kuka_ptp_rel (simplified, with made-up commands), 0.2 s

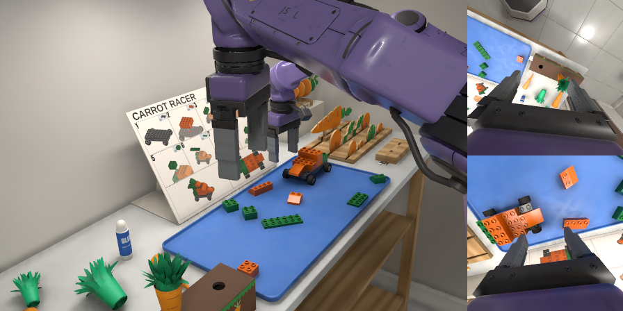R joints 121 37 48 87 -39 -85 82, 563 -240 98, -1 -1 -100, 36 93 -1, 73. L joints 156 54 48 99 -10 -126 79, 445 301 329, 0 0 -100, 0 100 0, 94. Torso joints 657. Camera 217 820 574, 39 -83 -40, -91 -41 -5

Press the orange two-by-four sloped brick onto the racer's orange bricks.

R: PTP_REL {A1 -4.21, A2 -6.27, A3 1.02, A4 -6.72, A5 1.23, A6 1.59, A7 1.99}
L: PTP_REL {A1 -0.13, A2 0.10, A3 0.03, A4 0.19, A5 -0.25, A6 0.21, A7 -0.03}
SET_torso({t1 1.4})
